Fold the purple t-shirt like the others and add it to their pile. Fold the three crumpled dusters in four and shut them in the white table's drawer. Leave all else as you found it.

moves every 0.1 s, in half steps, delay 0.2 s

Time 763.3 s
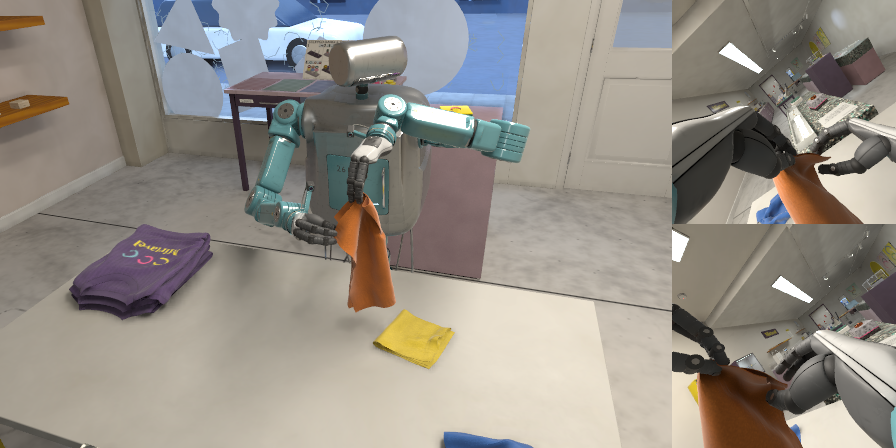C529 R496625471586500448451470419025t515527624i521567625m504567625e440658578 L507608480478590462526543586000t515455622i522447625m505446624e596595520

Rt501514496i500491498m500495499
Rt500499500i500500501m500500501
Rt501506499i500496499m500497500
Rt499493503i500503502m500500501
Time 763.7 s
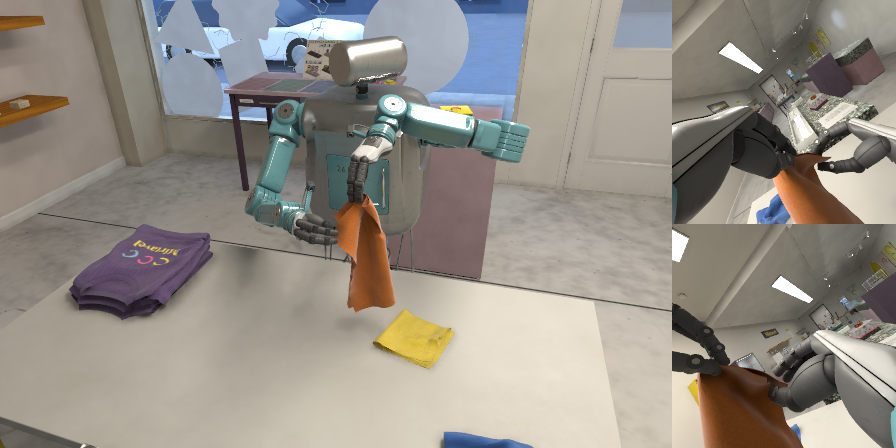C529 R496625471586500448451470418012t516535623i521561624m504563624e440658578 L507608480478590462526543586000t515455622i522447625m505446624e596595520

Rt500502500i500497499m500498499
Rt499496502i500501501m500499501
Rt500504499i500496499m500498499
Rt501514495i499491497m500495498
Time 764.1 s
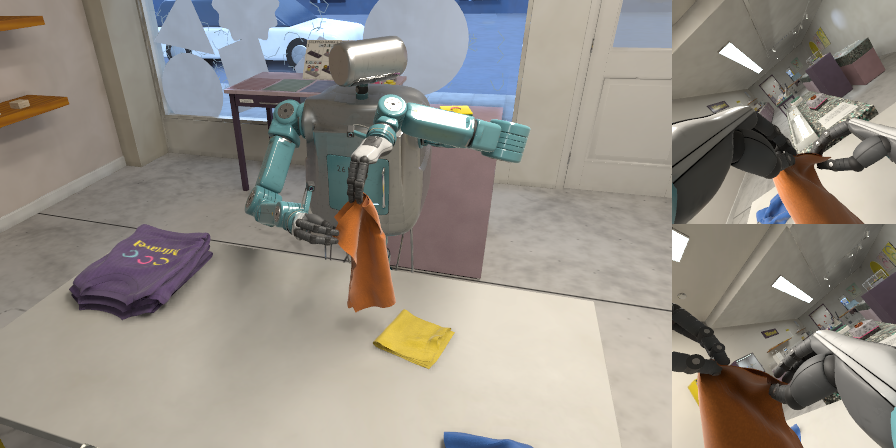C529 R496625471586500448451470418012t515535624i521560625m504562625e440658578 L507608480478590462526543586000t515455622i522447625m505446624e596595520

Rt500502500i500498500m500496500
Rt500503499i500499499m500499500
Rt502514495i500491497m500496499
Rt504527487i499482492m501491496
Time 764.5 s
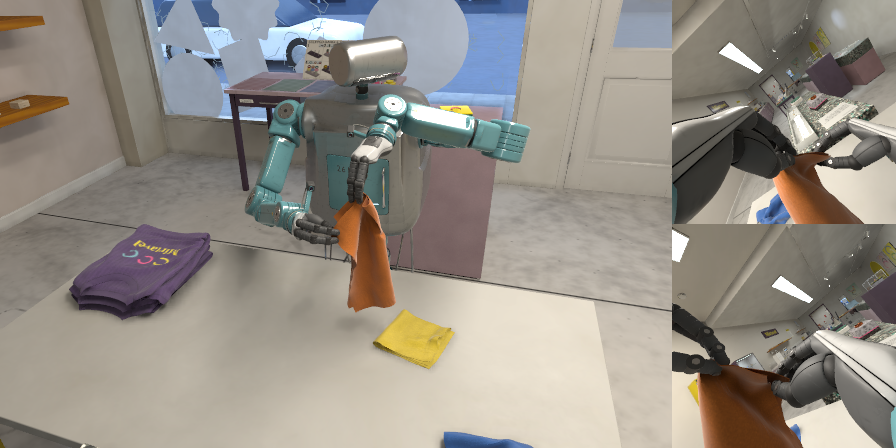C529 R496625471586500448451470418002t515540622i521556624m504557624e440658578 L507608480478590462526543586000t515455622i522447625m505446624e596595520

hold
Rt504525487i498481491m500493497
Rt504524487
Rt504524487i497481491m500494497
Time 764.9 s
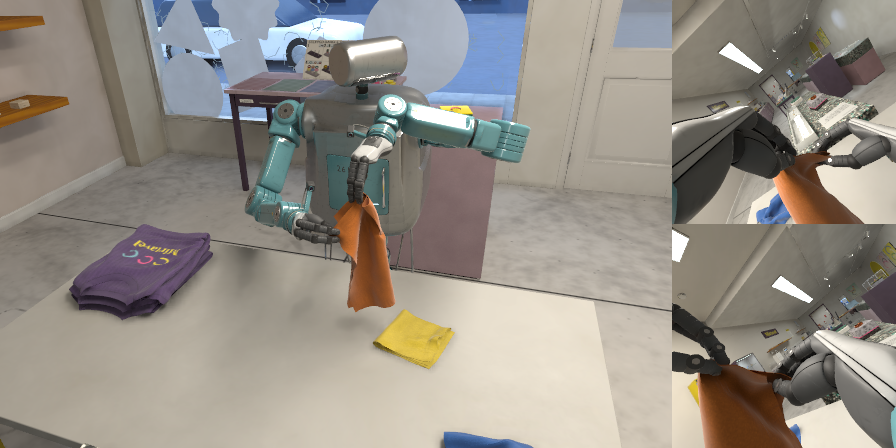C529 R496625471586500448451470418000t515544621i522555624m505553623e440658578 L507608480478590462526543586000t515455622i522447625m505446624e596595520

Rt505524487m501493497
hold
hold
Rt505525487i497482491
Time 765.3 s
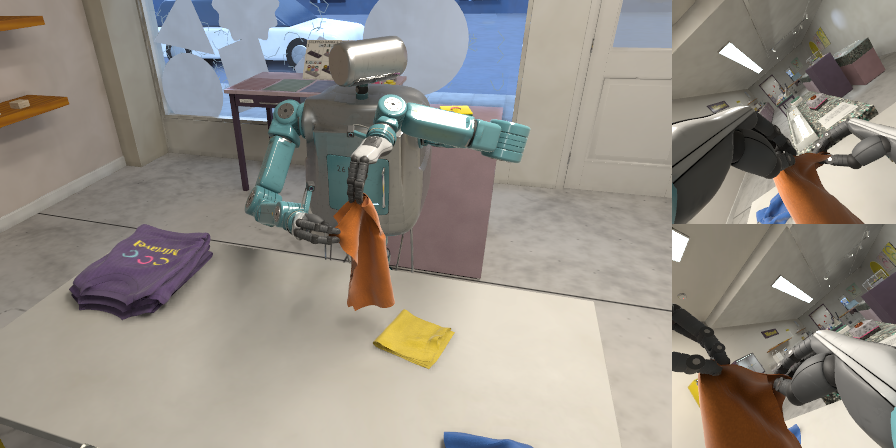C529 R496625471586500448451470418000t514545621i523553624m504553623e440658578 L507608480478590462526543586000t515455622i522447625m505446624e596595520

hold
hold
Ri498481491
Rm500492497
hold
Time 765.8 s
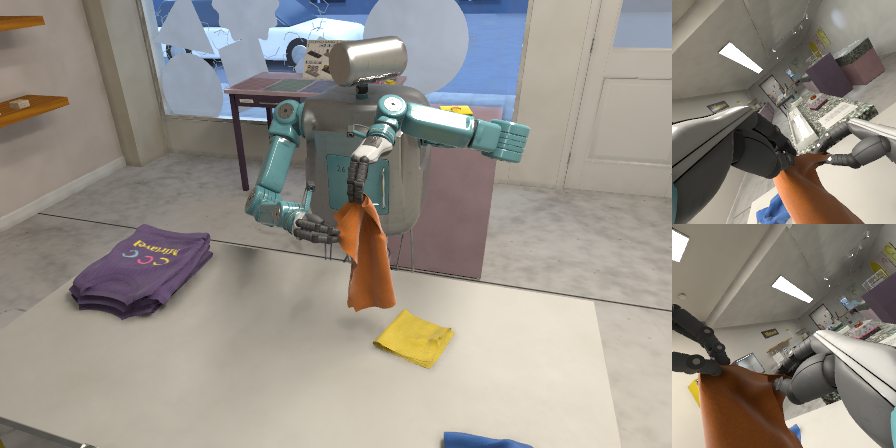C529 R496625471586500448451470418000t514545621i521554624m505553623e440658578 L507608480478590462526543586000t515455622i522447625m505446624e596595520

Ri499480490
hold
Rt506526486
Ri498480490m500492496
R500498500 Lt503478489i498516492m500507497
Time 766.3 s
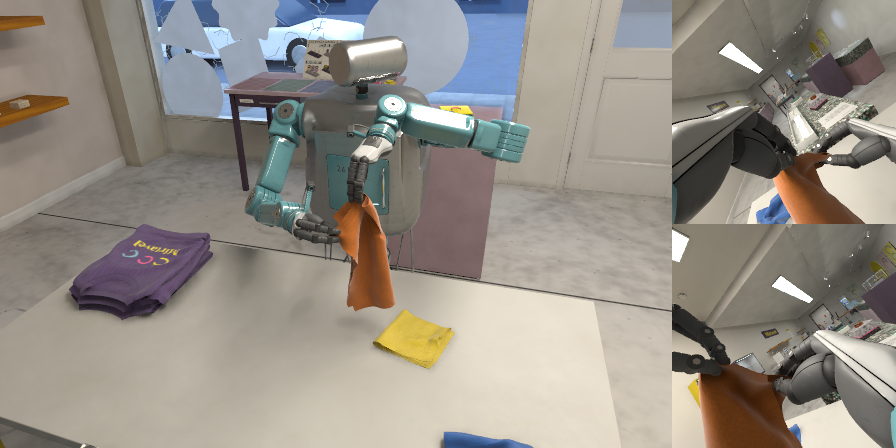C529 R496625471586500448451470418000t514545622i522553624m505553624e440658578 L507608480478590462526543586000t515455622i522447625m505446624e596595520

Lt502491496i498508497m500503499
R500496500 Lt501508501i500496500m500495501
Lt502507502i503497501m500498501
R500496500 Lt502514502i502491500m500493500
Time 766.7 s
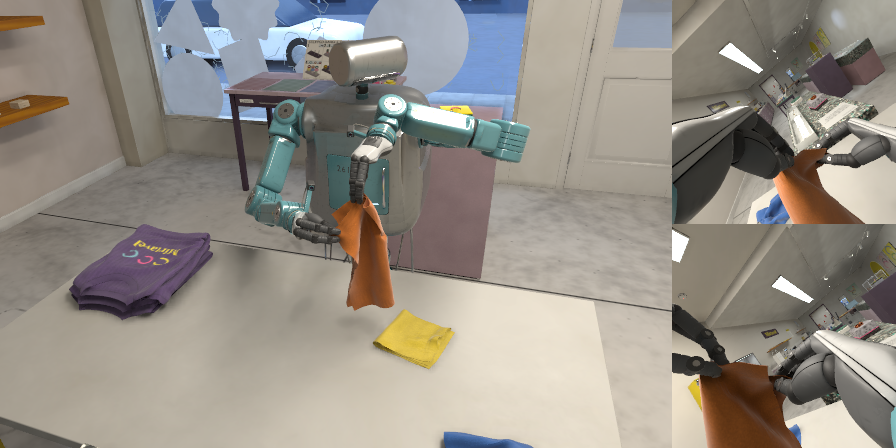C529 R496625471586500448451470418000t513545621i520553624m504553623e440658578 L507608480478590462526543586000t514457622i520446625m504445625e596595520

R500496500 Lt501507502i501496501m500498501
R498494502 L502500500t500508500i500493500m500494500
R496494502 L506500498t500501500i500499500m500499500
R492488504508500506500 L514498496502500504500t500505500i500495500m500494500
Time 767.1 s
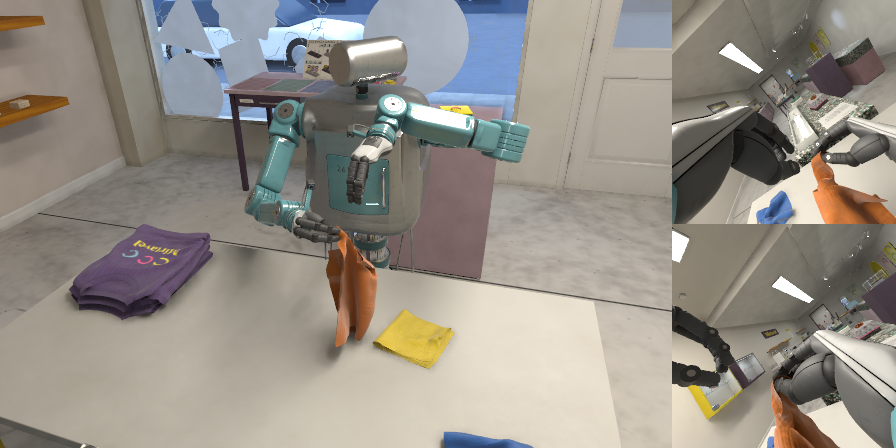C529 R496624472586500448451470418000t513545621i520553624m504553623e440658578 L508608480478590461526544586014t515468625i521439626m504440626e596595520

R490480508518502515500e460470491 L524496495508500512500t500501500i500499500m500499500
R484474511521504519500e452458488 L534494491509500516500t500504500i500496500m500496500
R482474513523506519500e454452486 L538494491509502516500t500501500i499500500m500499500
R482472513523506521500 L540492491509502516500t500503500i500497500m500497500
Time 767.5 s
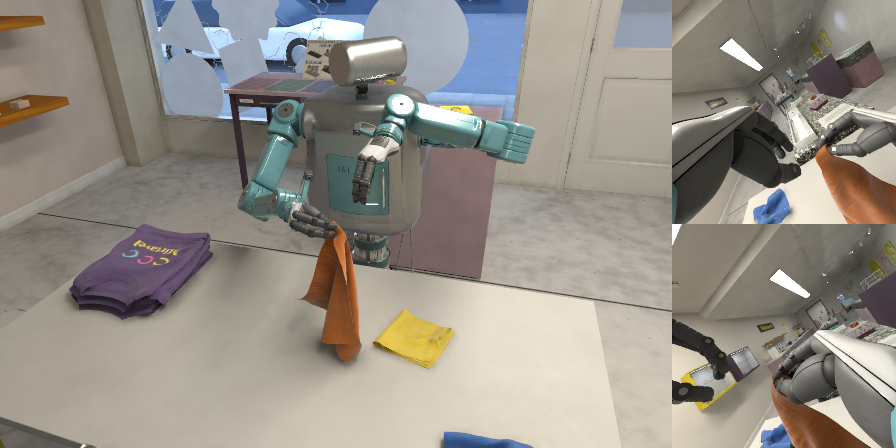C529 R494620473584512448452474416000t513545621i520553625m504553623e433652576 L512607479472589465523542588020t515471624i521436625m504436625e602596522

R482474513523504521500 L540494489509500516500t500501500i500499500m500499500
R482474513523504521500 L540494489509500516500t500502500i500498500m500498500
R480474513523504521500 L540494489509502516500t500501500m500499500
R482472513523504521500 L538496489509502516500t500502500i500498500m500498500
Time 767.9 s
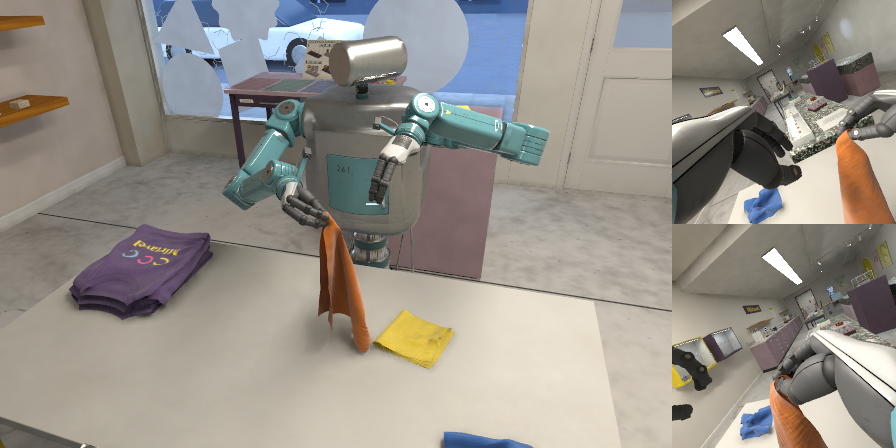C529 R490616476580530448451481415000t513545621i520553625m504553623e427644574 L519606477462588471520539590024t515473624i521434625m504434625e609599525

R482474511523506521500 L534500491509500516500
R482476513519504525500 L524510493509502516500
R482478513515502529500 L514520494512504514500t500501500
R484478513511500530500 L506528494514506512500
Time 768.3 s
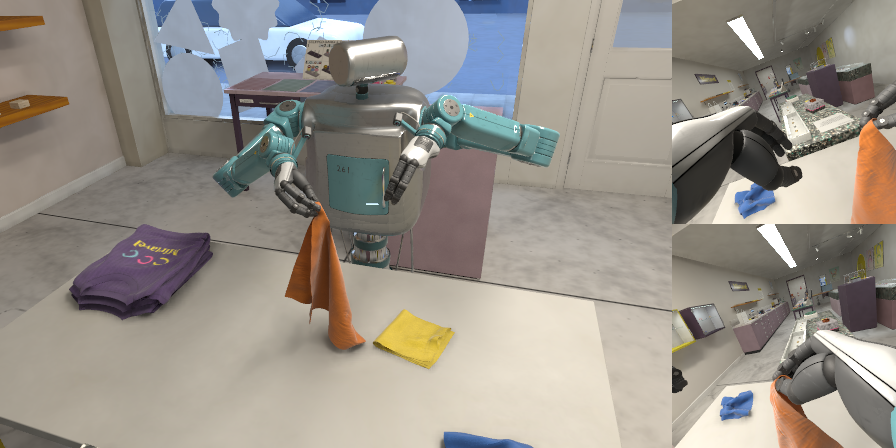C529 R486612479571551452450487414000t513545621i520553625m504553623e423632570 L526606475451584477516534593028t515474624i521432625m504432625e618602529

R484480511511500532500 L502534496514506512500
R484482511511500532500 L502536496514506514500
R486482514511500532500 L500536496514506514500
R484482513511502532500e502446494 L500536496514506512500
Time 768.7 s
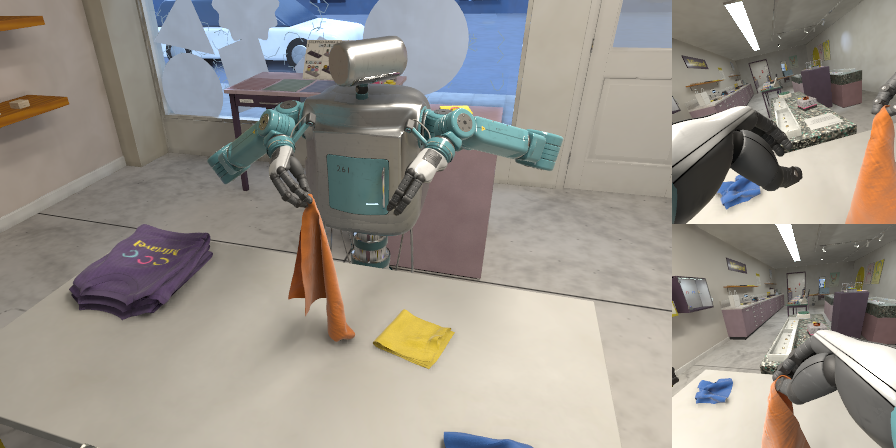C529 R481608482555571457454484413000t513546621i520553624m504553623e421618567 L527613475441580489517526595028t515475624i521432625m504432625e622607533

R484482511509502532500e502446496 L498536496512506512500
R486482512509500532500 L500536496512506512500
R486484512511500532500 L500536498514506512500t500501500i500499500m500499500
R486484514511500532500 L500536496514506512500e510508508
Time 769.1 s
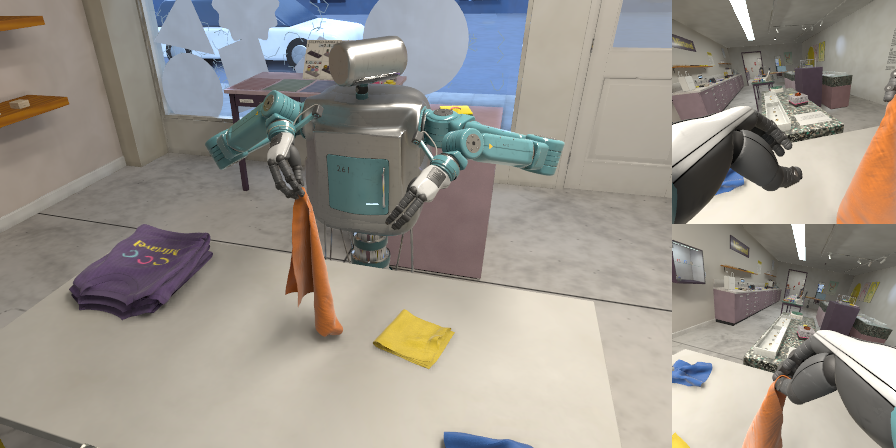C529 R477605485539584461457480412000t513546621i520553624m504553623e421609567 L527619474434575498519519596028t515475624i521432625m504432625e624609534

R486482514511500532500 L500538496514506514500
R486484512511500532500 L498536498514506514500
R486486512511500532500 L496536498512506512500
R488488510511500532500t506525487 L490536500510506510500
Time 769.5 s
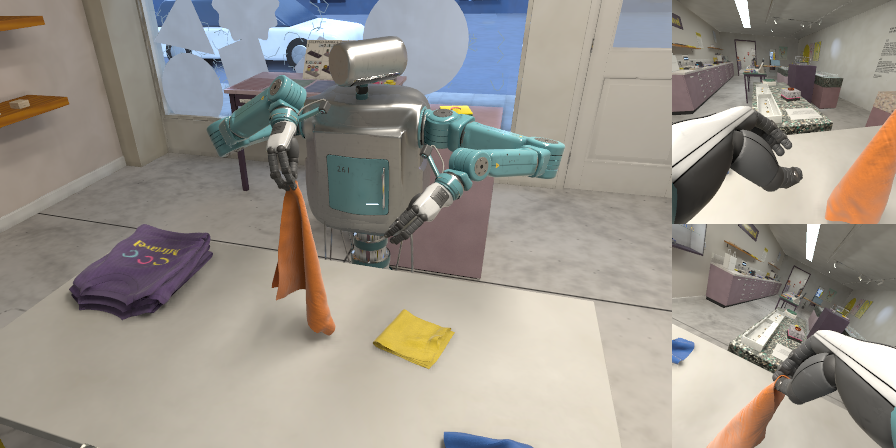C529 R473602488518593469462477410000t513546621i520553624m504553623e424600566 L527627474427568509522511597030t515476624i521431626m504431625e625612535

R490492508511502532500 L482538503508504510500
R492496508511500532500 L478538505506504510500
R492496508511500532500m501491496 L476538507506504508500
R492496508511500532500 L474538507506504508500
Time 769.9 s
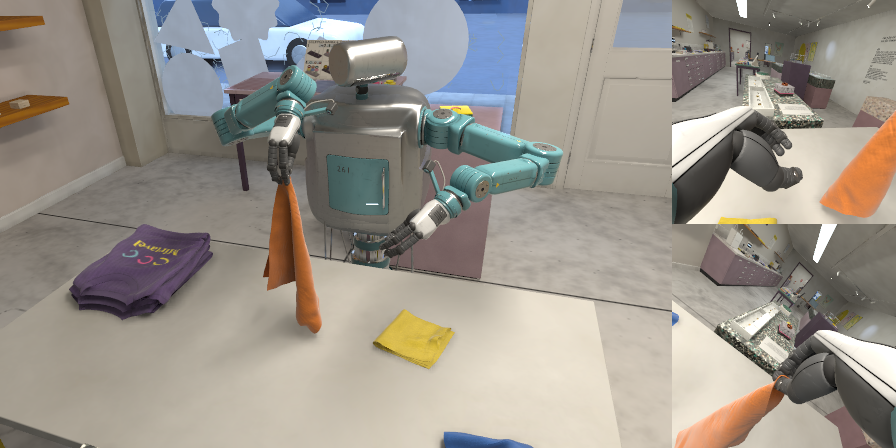C529 R470600490495597477467476409000t513546621i520553625m504553623e428593565 L524634475423561516525507597030t515476624i521431626m504431625e625615535

R492498508511500532500e520468501 L472538507506504508500
R492500506511500530500i499479490e518460507 L472538505506504508500
R492498508511500530500e520466505 L474538507506504508500
R492500508511500530500e522476501 L474540507506504508500
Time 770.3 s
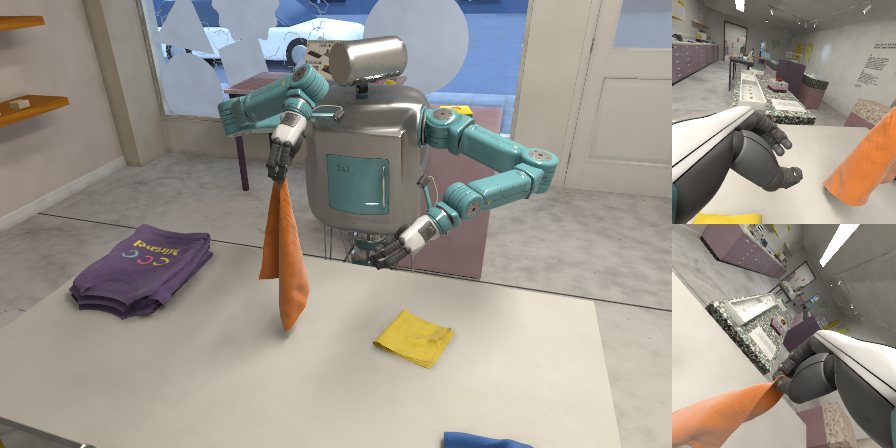C529 R467599492469594485474477406000t513546621i520553625m504554624e434584565 L517643477419555521528504596030t515476624i521431626m504431625e621621533

R492500506511500532500t506526486e522480501 L474538505506502510500
R492498508511500532500m501490496e524478501 L474536507506502510500
R492500508511500532500e524472505 L474538507506504508500
R492500506511500530500e522476505 L474538505506504508500
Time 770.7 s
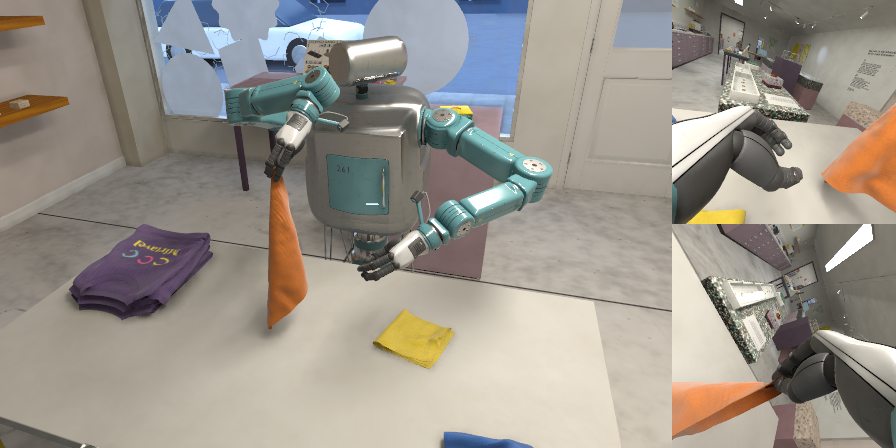C529 R464599494448585493479479405000t513546622i521553625m504554624e439580565 L511651478416548526530502595030t515476624i521431626m504431625e618626532

R492500506511500530500i498479489e520488501 L474538507506504508500
R494500506507500522500e512494500 L482526505504502506500
hold
L498500500
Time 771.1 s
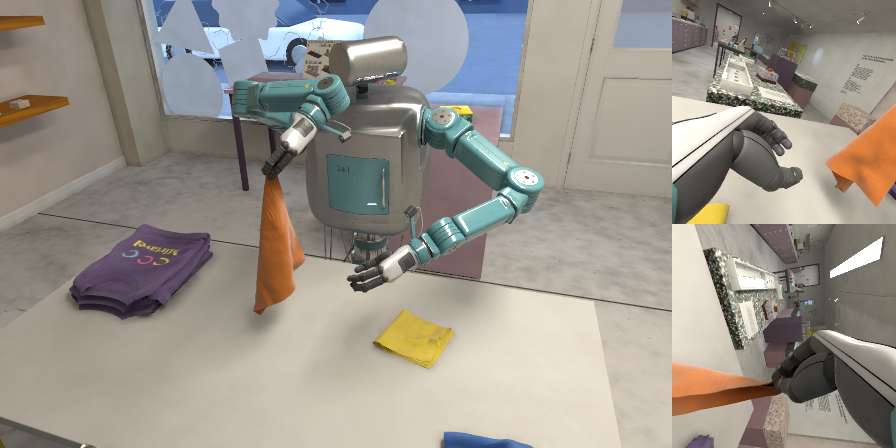C529 R462598495432574498483482403000t513546622i521553625m504553624e442576565 L506658480415543530533500594030t515476624i521431626m504431625e614632531

hold
hold
hold
hold
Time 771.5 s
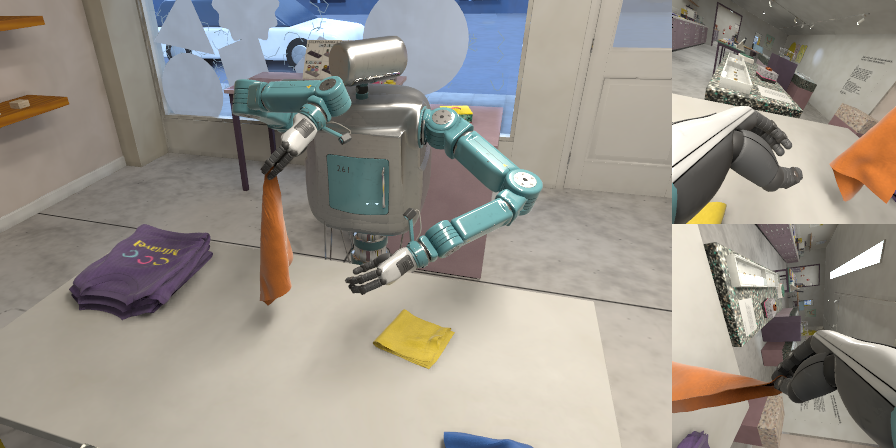C529 R462598495431572499483482403000t513546622i522553625m504553624e443576565 L506658480414542530533500594030t515476624i521431626m504431625e613633531

L502500500
hold
hold
hold
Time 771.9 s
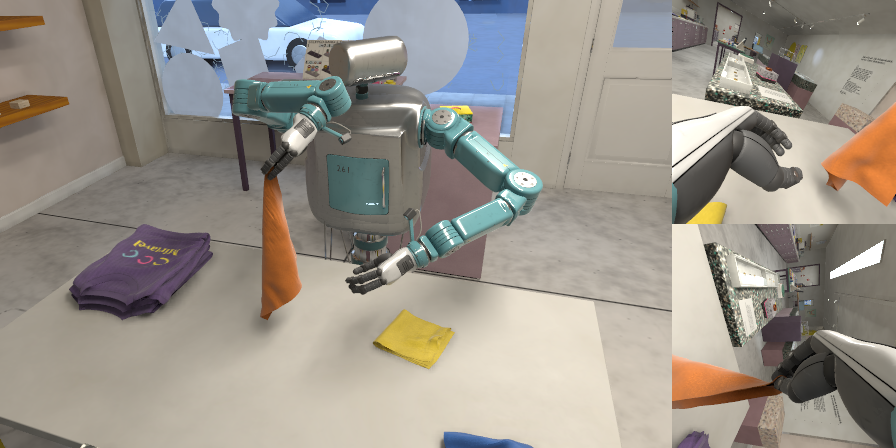C529 R462598495431572499483482403000t513546622i522553625m504553624e443576565 L506658480414542530533500595030t515476624i521431626m504431625e613633531

hold
hold
hold
hold
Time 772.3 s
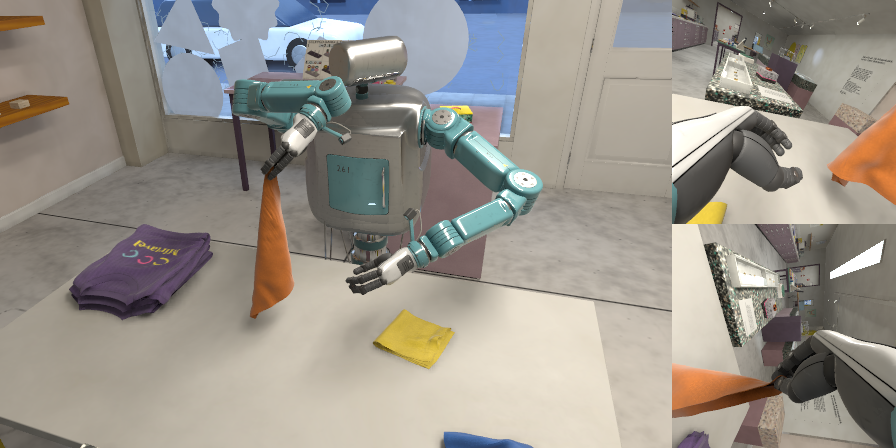C529 R462598495431572499483482403000t513546622i522553625m504553624e443576565 L506658480414542530533500595030t515476624i521431626m504431625e613633531

hold
hold
hold
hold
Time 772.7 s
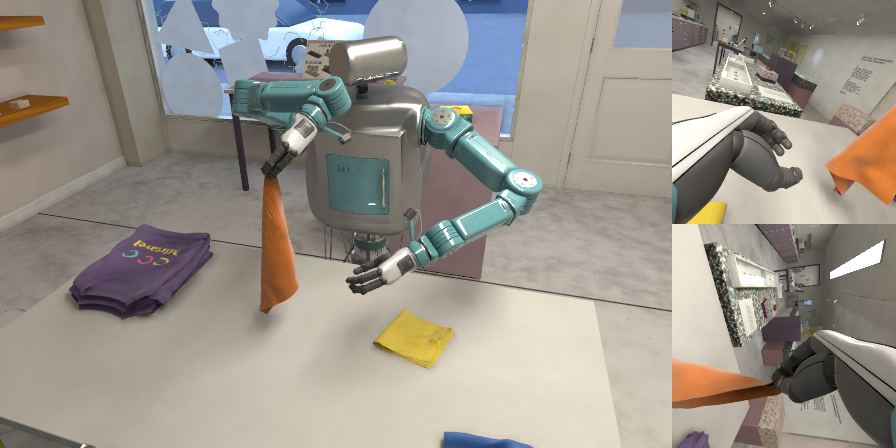C529 R462598495431572499483482403000t513546622i522553625m504553624e443576565 L506658480414542530533500595030t515476624i521431626m504431625e613633531

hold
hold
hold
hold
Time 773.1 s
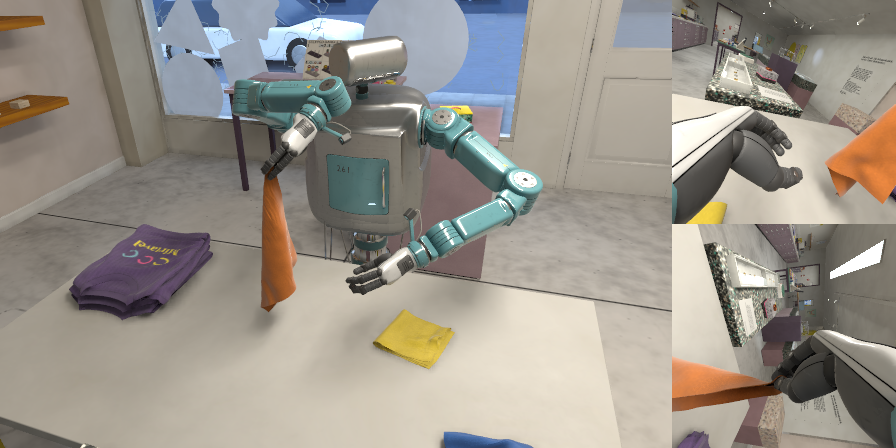C529 R462598495431572499483482403000t513546622i522553625m504553624e443576565 L506658480414542530533500595030t515476624i521431626m504431625e613633531

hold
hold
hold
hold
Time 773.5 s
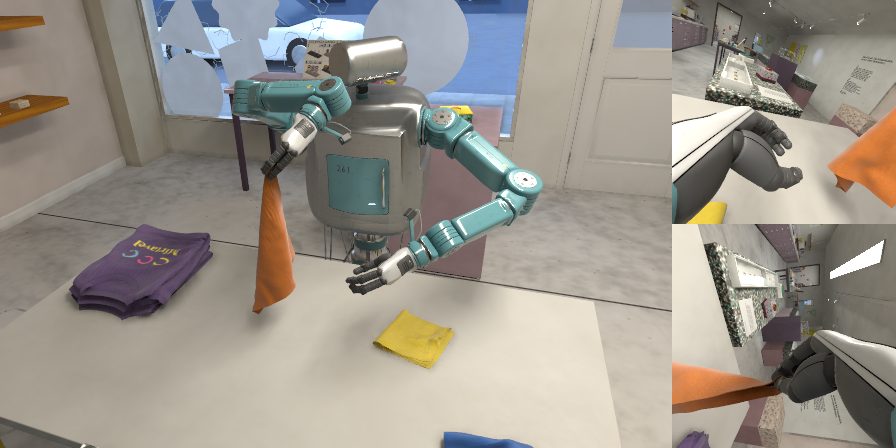C529 R462598495431572499483482403000t513546622i522553625m504553624e443576565 L506658480414542530533500595030t515476624i521431626m504431625e613633531

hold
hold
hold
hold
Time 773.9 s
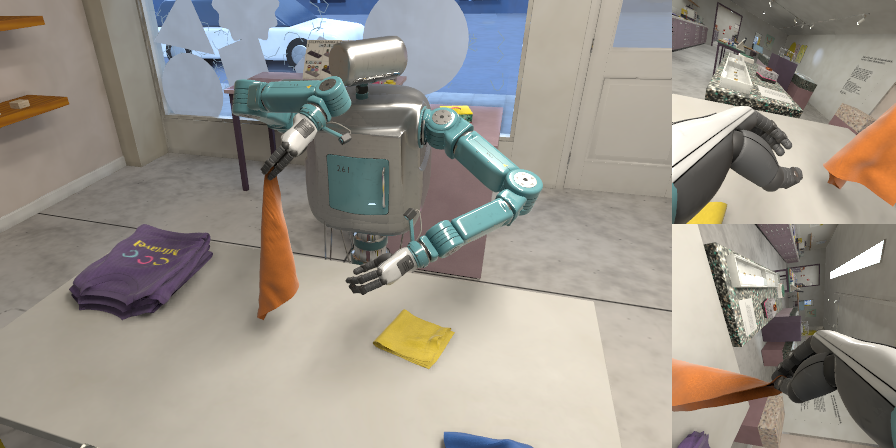C529 R462598495431572499483482403000t513546622i522553625m504553624e443576565 L506658480414542530533500595030t515476624i521431626m504431625e613633531

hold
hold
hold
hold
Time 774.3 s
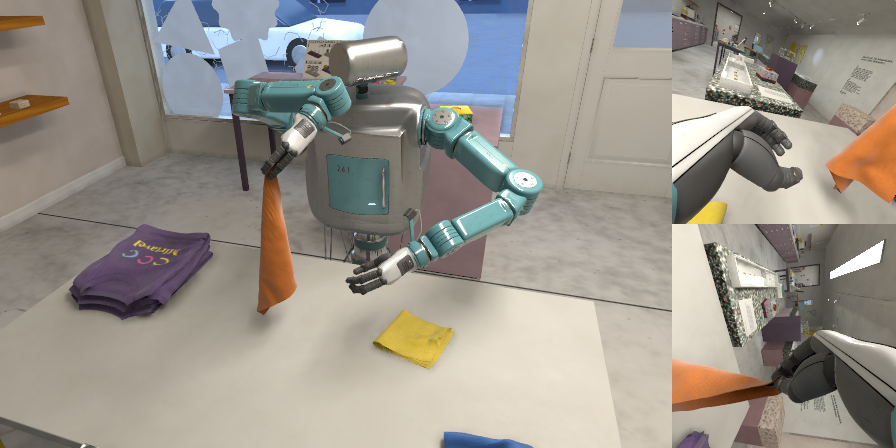C529 R462598495431572499483482403000t513546622i522553625m504553624e443576565 L506658480414542530533500595030t515476624i521431626m504431625e613633531

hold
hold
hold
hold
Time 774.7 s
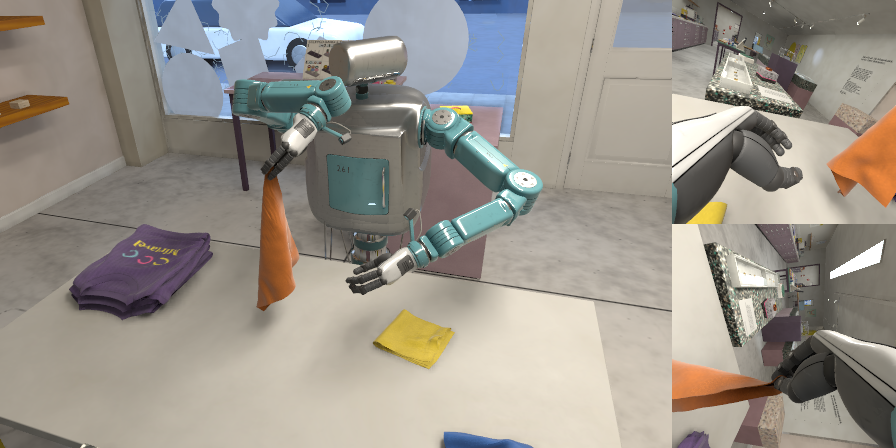C529 R462598495431572499483482403000t513546622i522553625m504553624e443576565 L506658480414542530533500595030t515476624i521431626m504431625e613633531

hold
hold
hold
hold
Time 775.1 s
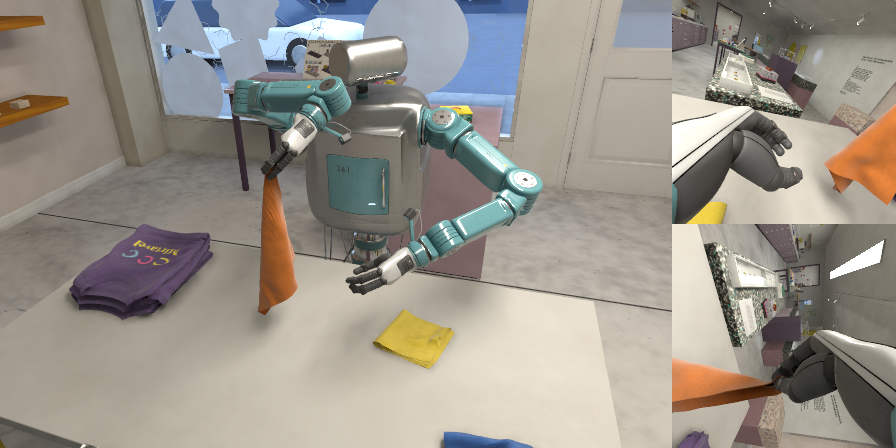C529 R462598495431572499483482403000t513546622i522553625m504553624e443576565 L506658480414542530533500595030t515476624i521431626m504431625e613633531

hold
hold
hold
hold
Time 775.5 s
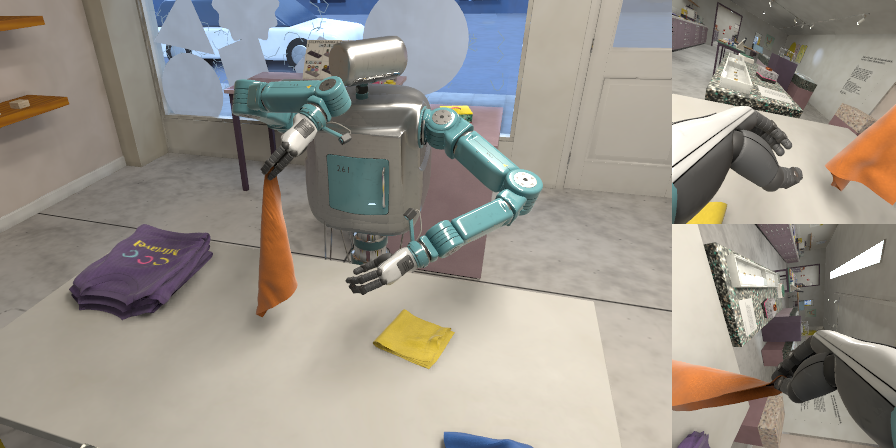C529 R462598495431572499483482403000t513546622i522553625m504553624e443576565 L506658480414542530533500595030t515476624i521431626m504431625e613633531

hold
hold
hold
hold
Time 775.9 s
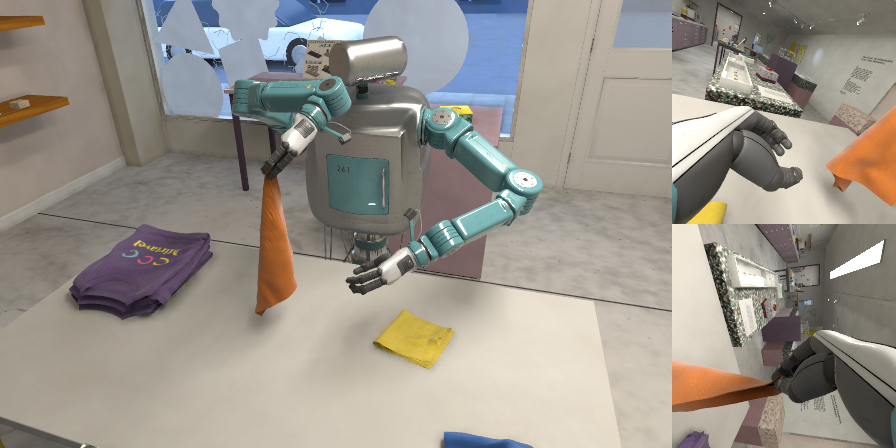C529 R462598495431572499483482403000t513546622i522553625m504553624e443576565 L506658480414542530533500595030t515476624i521431626m504431625e613633531

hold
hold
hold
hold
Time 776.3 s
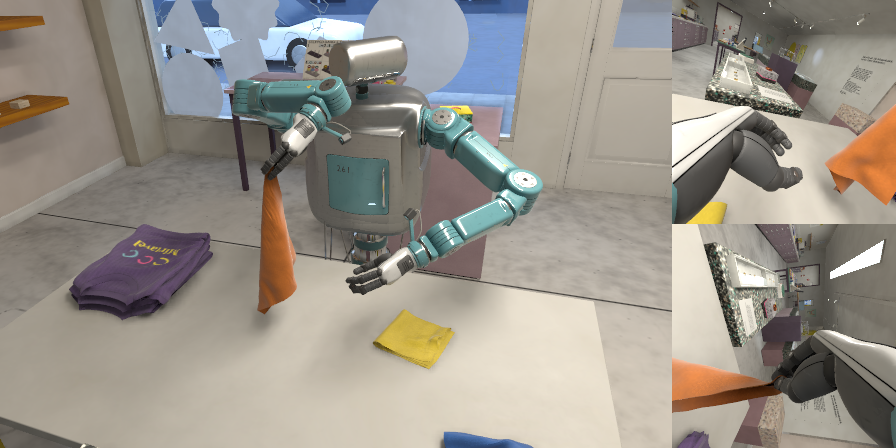C529 R462598495431572499483482403000t513546622i522553625m504553624e443576565 L506658480414542530533500595030t515476624i521431626m504431625e613633531

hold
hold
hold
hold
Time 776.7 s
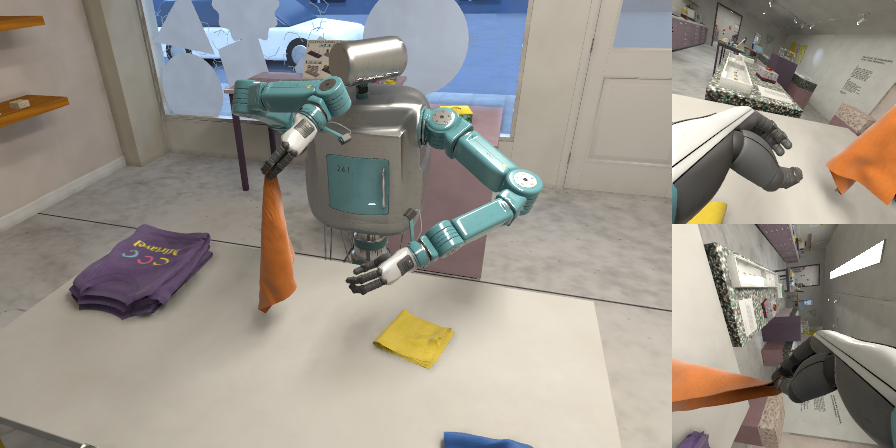C529 R462598495431572499483482403000t513546622i522553625m504553624e443576565 L506658480414542530533500595030t515476624i521431626m504431625e613633531

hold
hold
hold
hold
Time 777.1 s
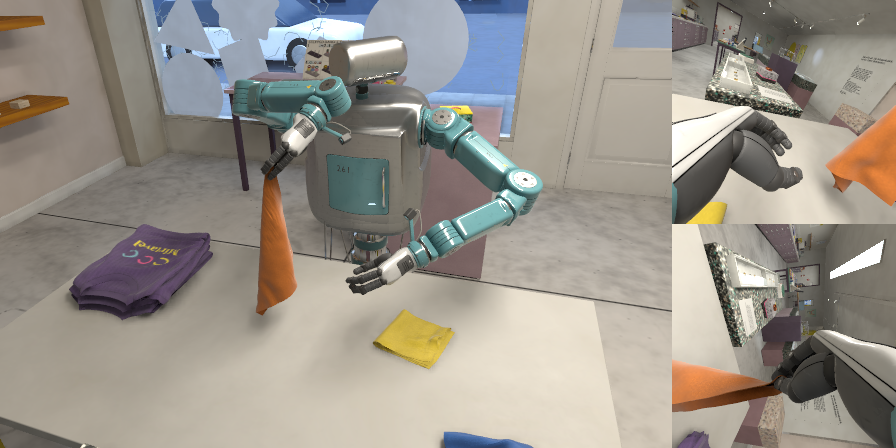C529 R462598495431572499483482403000t513546622i522553625m504553624e443576565 L506658480414542530533500595030t515476624i521431626m504431625e613633531

L494502508500494502500
L487504522500490506500
L483504531502490508500e506520512
L483504531502490510500t500501500i500499500m500499500e499566530
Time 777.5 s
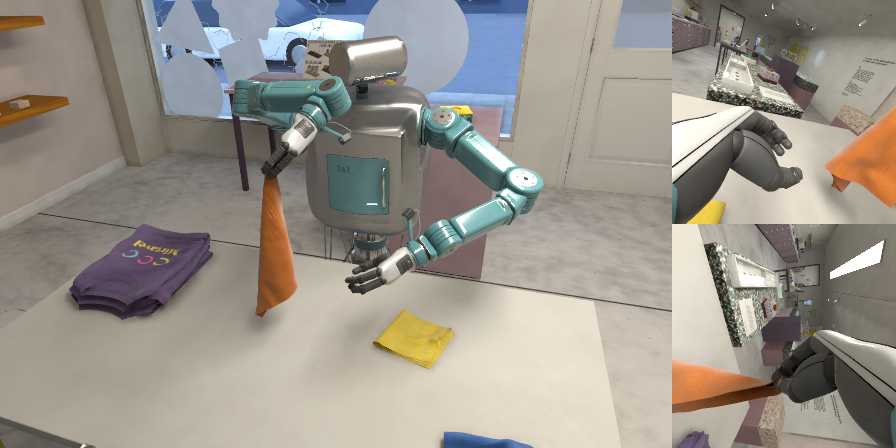C529 R462598495431572499483482403000t513546622i522553625m504553624e443576565 L505659482413541526529501596030t515476624i521431626m504431625e614631531

L481508533502484512500e492594544
L477506537502480512500e480608557
L477506541502476514500t500501500i500499500m500499500e468614571
L476506543501474516500t500501500m500499500
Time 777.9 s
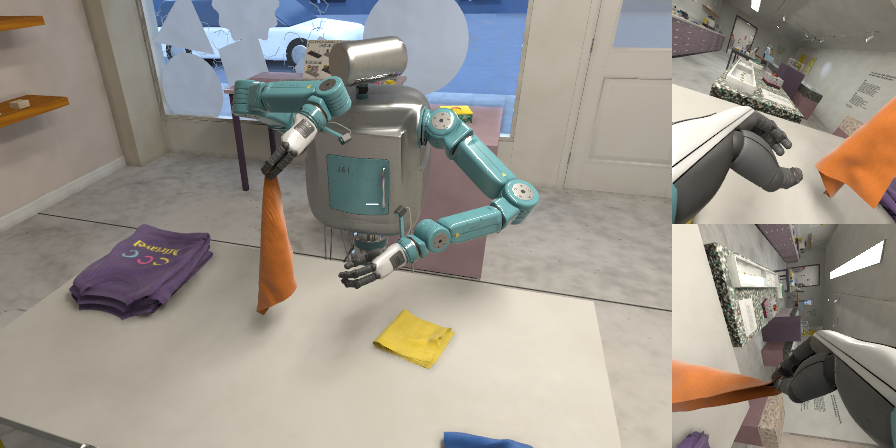C529 R462598495431573499483482403000t513546622i522553625m504553624e443576565 L500660489407533518519501598032t515476624i521430626m504430625e613649539

L472508543501476516500
L470508543501476516500t500501500i500499500m500499500
L466508543502474514500
R500500500500500502500 L463508543500474512500
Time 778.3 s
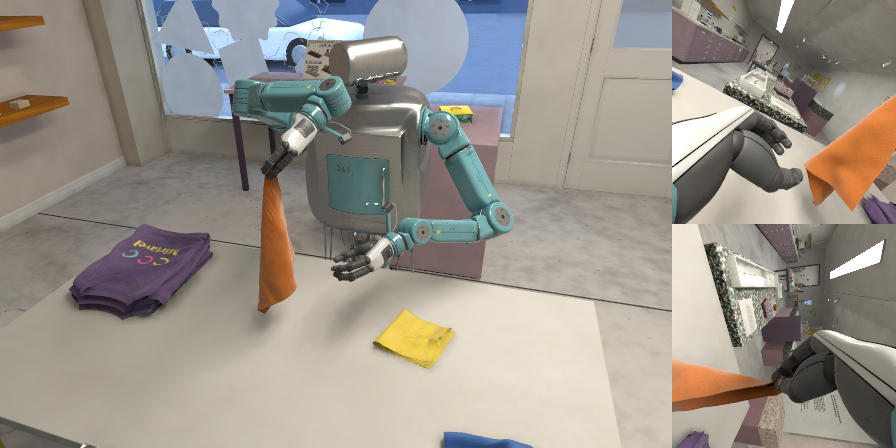C529 R462598495431573499483482403000t513546622i522553625m504553624e443576565 L494661498402522501501501600033t515477624i521429626m504429625e602671557

L461506543498474512500t501501500
L459508541496474512500
L459506541496474512500e396524616
L461506539498476510500e408506603
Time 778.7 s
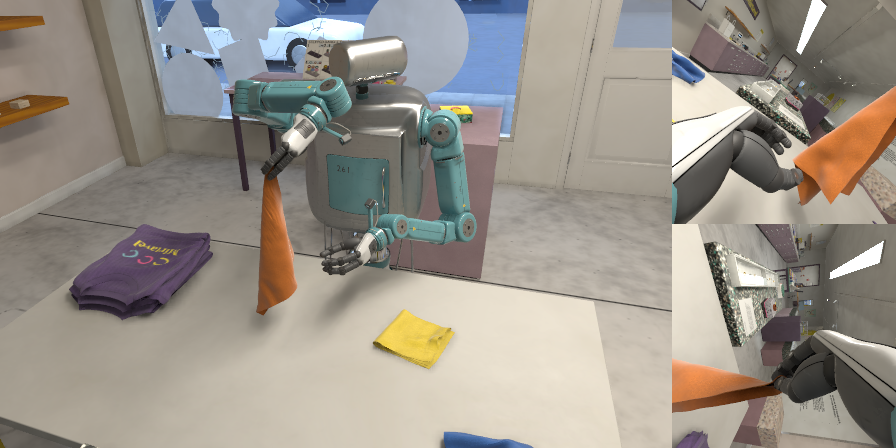C529 R462598495431572499483482403000t513546622i522553625m504553624e443576565 L488662505402514484484500599035t515478624i521428626m504428625e587681575

L475504523498484506500e461500543
L490500510e517500479
L500500500500500500500e544500441
Le548496430
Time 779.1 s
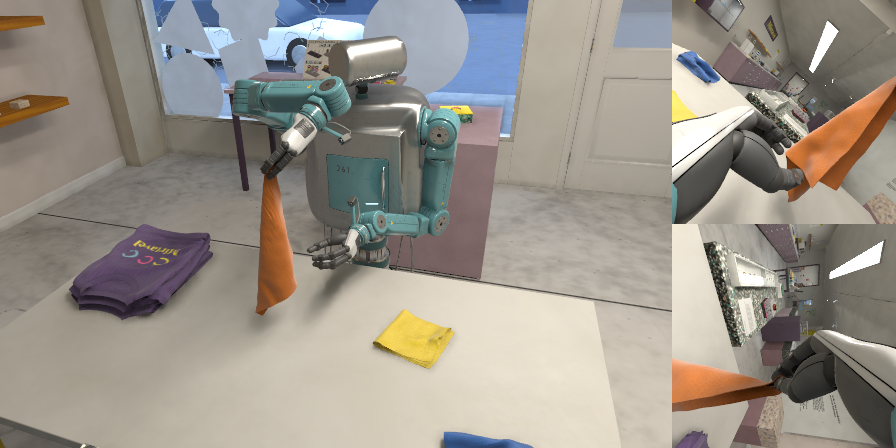C529 R462598496431572499483482403000t513546622i522553625m504553624e443576565 L481662511405508470470501595035t515478624i521428626m504428625e572684591

Le549490424
Le547484418
Le541476415
L494502504500496502500m500499500e520480439
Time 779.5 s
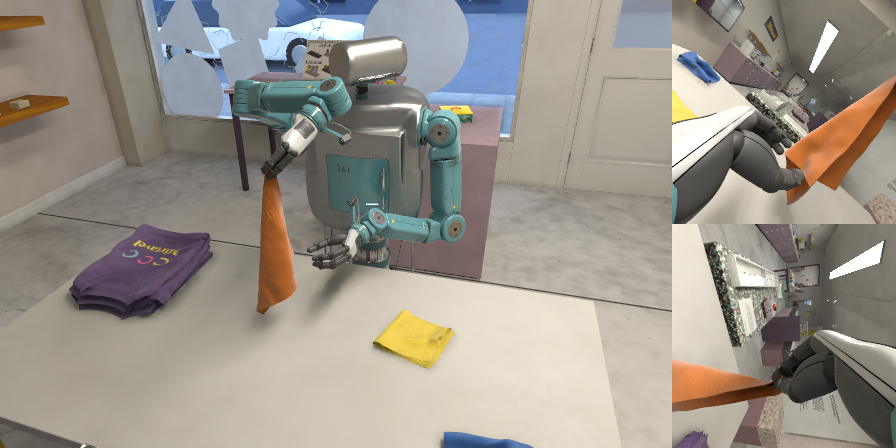C529 R462598495431572498483482403000t513546622i522553625m504553624e443576565 L481662511405508470470501595035t515478624i521428626m504428625e582682576

L479506517500486506500e476500491
L467506531498480508500e445514530
L461502531498480508500t500501500e435516540
L463502525498480506500e437510538
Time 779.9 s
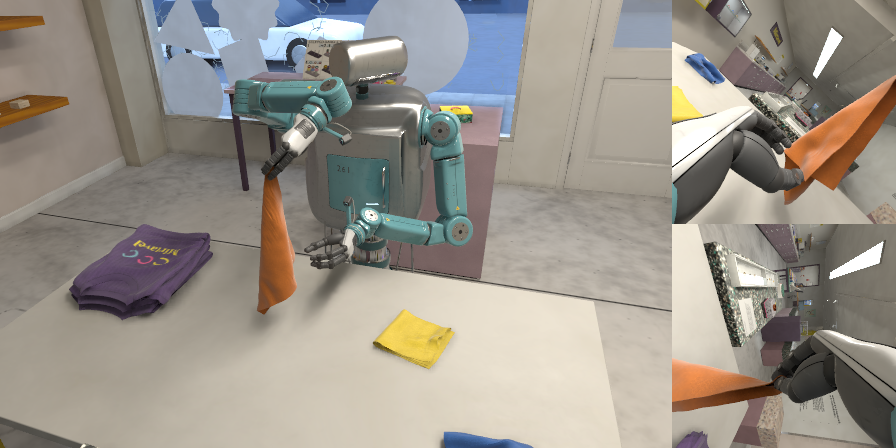C529 R462598495431572499483482403000t513546622i522553625m504553624e443576565 L479663513407505464464500593035t515478624i521428626m504427626e583681569

R500500500 L467502521498480504500
L471502519498484504500
hold
L496500502500498500500
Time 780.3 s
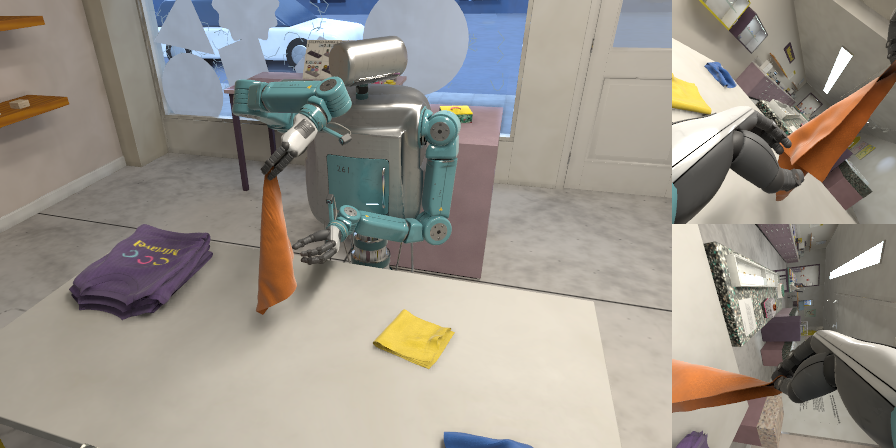C529 R462598496431572499483482403000t513546622i522553625m504553624e443576565 L471663518414500450450500586036t515479624i521428626m504427626e566683579

hold
hold
hold
hold
hold
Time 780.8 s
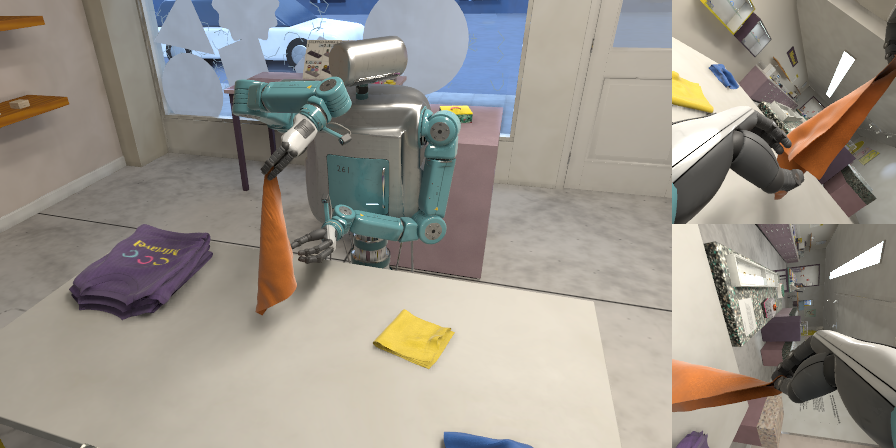C529 R462598495431572499483482403000t513546622i522553625m504553624e443576565 L470663518414500449449500586036t515479624i521428626m504427626e565683579

hold
L494500490500498500500
L489500482
L485498477500498500500
L485498475500496500500
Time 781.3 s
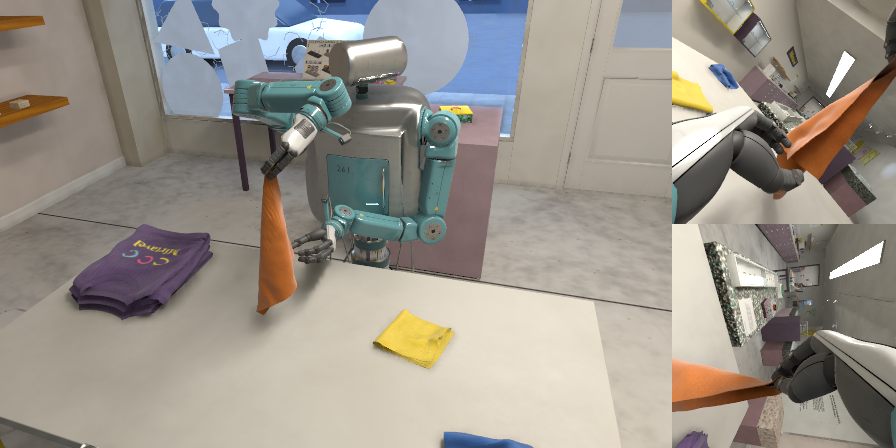C529 R462598496431572499483482403000t513546622i522553625m504553624e443576565 L470663517414500448448500586036t515479624i521428626m504427626e564683579

L487498476e481492479
L487500480500498500500e487492474
L492498488500498500500e491494482
hold
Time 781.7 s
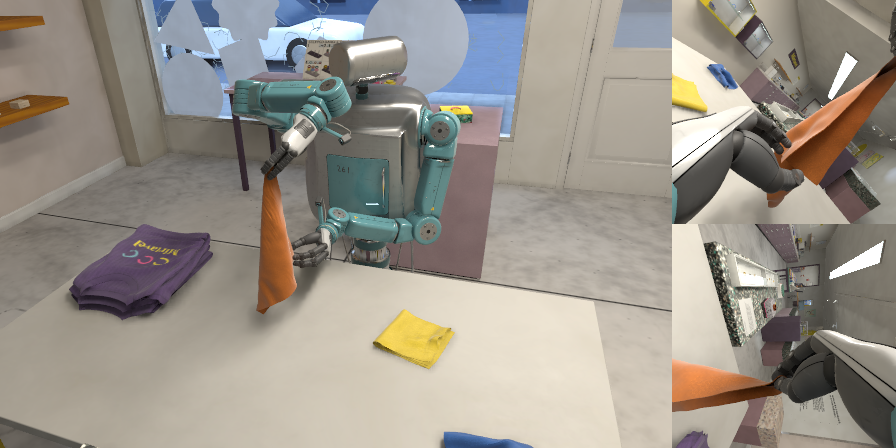C529 R462598496431572499483482403000t513546622i522553625m504553624e443576565 L467663512416500446446500584036t515479624i521428626m504427626e560681574

L500500500
Lt500497500i500502500m500503500
Lt500494499i500504499m500503499
Lt500498500i500502500m500502500
Lt500494499i500505499m500502499
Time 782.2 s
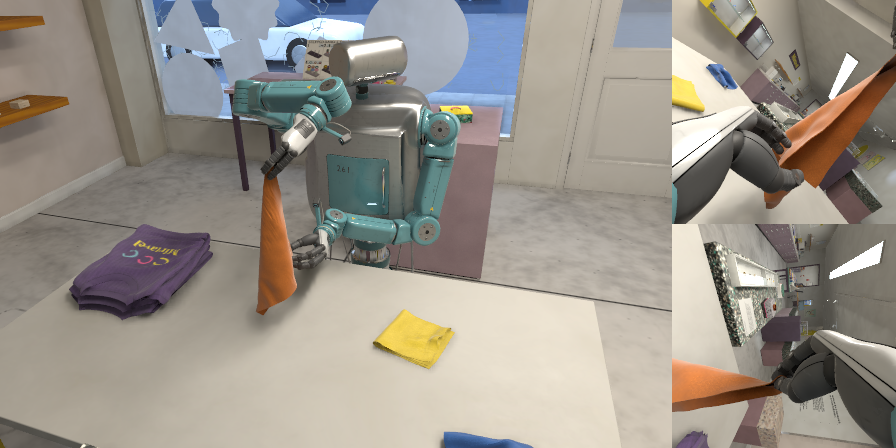C529 R462598495431572499483482403000t513546622i522553625m504553624e443576565 L466663511416500446446500584034t515478624i521429626m504429626e559681574

Lt501488497i500508498m500504499
Lt500501500i500499500m500501500
Lt500493498i500505499m500503499
Lt501487497i499509498m500506499
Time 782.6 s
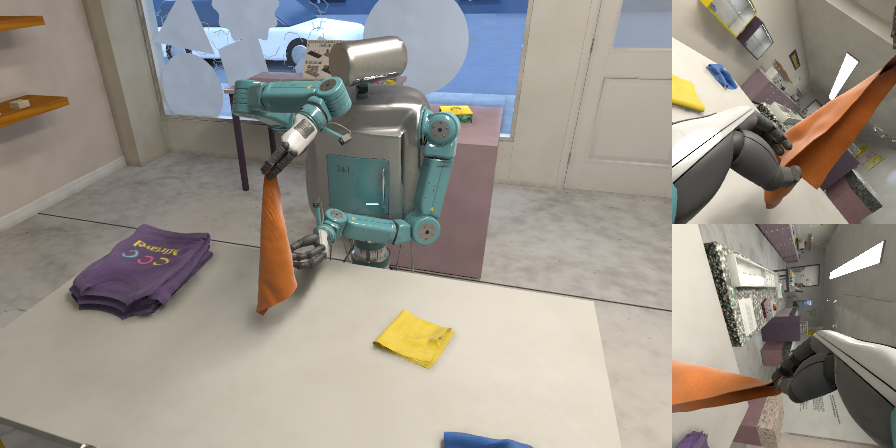C529 R462598495431572499483482403000t513546622i522553625m504553624e443576565 L466663511416500446446500584020t516469622i521436624m504432624e559681574

Lt501483495i499512497
Lt499508503i500494502m500499502
Lt499507503i501496502m500499501
Lt500500501i500501500m500501500
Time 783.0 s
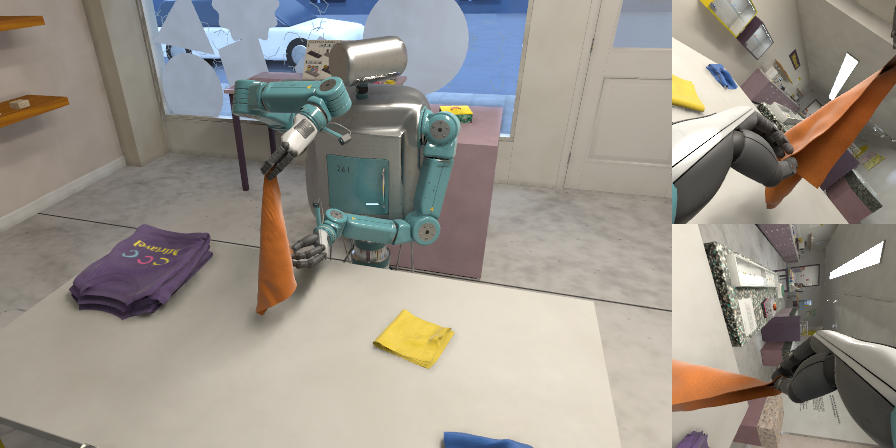C529 R462598495431572499483482403000t513546622i522553625m504553624e443576565 L466663511416500446446500584003t516458620i520443623m504437624e559681574

Lt500502501i500500501m500502500
Lt500501500i500499500m500501500
Lt500494498i500504499m500503499
Lt502479492i500514495m500508497
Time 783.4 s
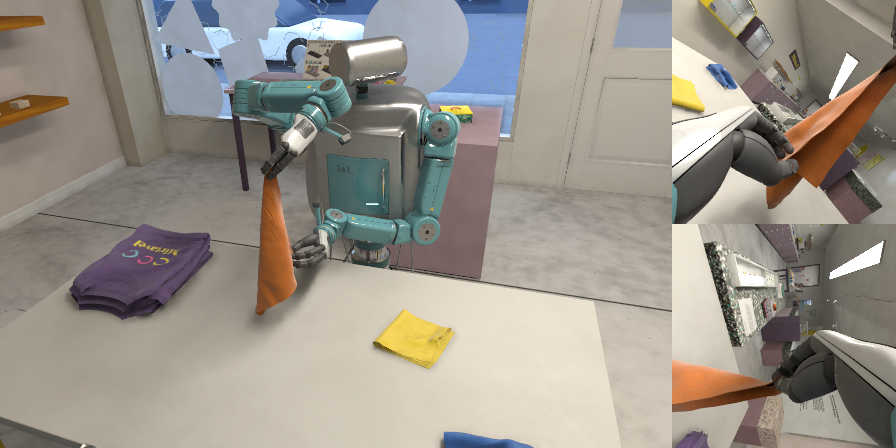C529 R462598495431572499483482403000t513546622i522553625m504553624e443576565 L466663511416500446446500584011t516465623i521439625m504437625e559681574

Lt504470486i499519492m501511496
Lt503477489
Li499516493
Lm500504499
